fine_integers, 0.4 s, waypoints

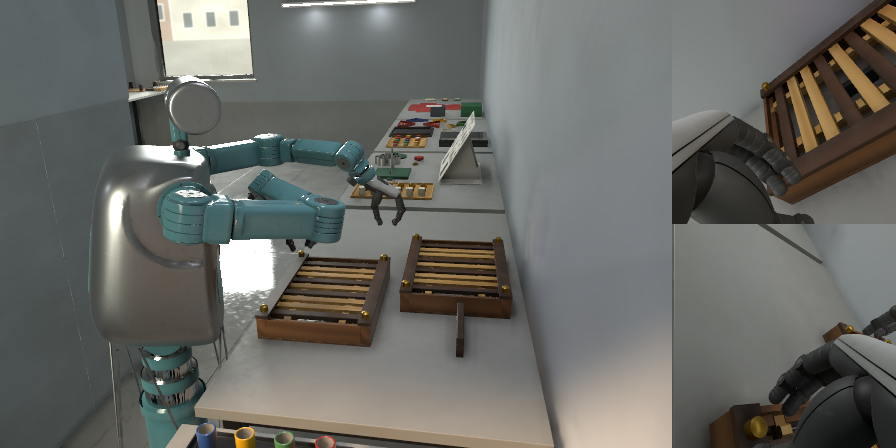R 400 113 97, 1 -1 -100, 96 27 0, 36, tips 15 21 124, 24 72 125, 7 72 126. L 661 98 139, 1 1 -100, -97 26 0, 27, tips 15 -26 124, 24 -68 125, 6 -68 125. Base. Camera 49 -1386 686, 28 90 -33, 95 -30 -4
40023,11262,9737,18915,24948,-33,3594,1520,2118,12401,2418,7203,12543,659,7223,12566,66083,9823,13934,-19107,24819,23,2662,1471,-2603,12433,2390,-6753,12546,638,-6778,12516,0,0,0

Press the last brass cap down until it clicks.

38970,-658,15563,18908,24956,45,3582,1540,2159,12400,2439,7273,12544,656,7231,12562,66066,9812,13880,-19106,24820,32,2609,1498,-2656,12425,2387,-6713,12537,632,-6705,12521,-8,16,1
